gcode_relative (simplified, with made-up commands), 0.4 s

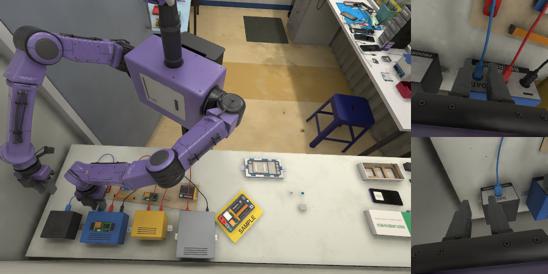R 615 -212 138, 26 16 -95, -52 86 0, 30. L 557 -44 56, 26 16 -95, -52 85 0, 27. Base. Camera 495 392 931, -45 -25 -86, -54 84 4

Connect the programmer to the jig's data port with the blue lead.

T2 G91 G1 X-16.0 Y-10.5 Z37.6
